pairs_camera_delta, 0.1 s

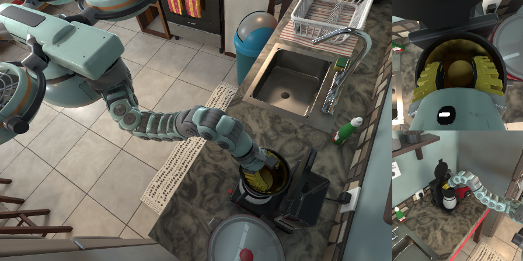R 204 126 582, 65 64 41, -55 77 -32, 52. Camera 1746, -14 -47 -87

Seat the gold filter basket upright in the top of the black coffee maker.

position x=+0 y=+1 z=+2 rotation rx=-0.2 ry=-0.5 rz=+0.2 grip=-10
